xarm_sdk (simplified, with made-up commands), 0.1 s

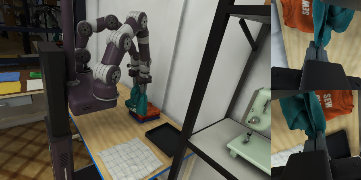R 407 -54 248, 10 4 -99, 99 -13 10, 7. L 427 68 252, 10 -7 -99, -99 13 -11, 7. Base. Camera -246 -832 711, 55 73 -41, 82 -56 11
right.set_servo_cartesian([407.4, -53.8, 248.4, 174.4, -2.9, 82.5])
right.set_gripper_position(67)
left.set_servo_cartesian([427.1, 67.9, 251.6, -173.6, -3.0, -98.0])
left.set_gripper_position(62)
base.move(0.0, 0.0, 0.0)

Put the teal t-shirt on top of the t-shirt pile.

right.set_servo_cartesian([413.2, -54.5, 245.6, 174.5, -2.8, 83.0])
right.set_gripper_position(62)
left.set_servo_cartesian([431.9, 67.4, 249.9, -173.7, -3.0, -97.4])
left.set_gripper_position(69)
base.move(-0.1, 0.2, 0.0)
